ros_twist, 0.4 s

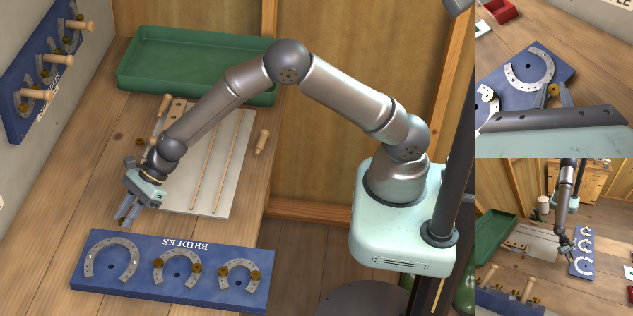R 688 243 69, 46 56 -69, 77 -63 0, 22. Base. Camera 193 1322 1373, 14 -71 -69, -98 -19 0

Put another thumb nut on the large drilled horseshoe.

twist: {linear: {x: -0.105, y: 0.181, z: 0.012}, angular: {x: 0.01, y: -0.01, z: 0.23}}
gripper: {position: 0.001}
cmd_vel: {linear: {x: 0.000, y: 0.000}, angular: {z: 0.000}}
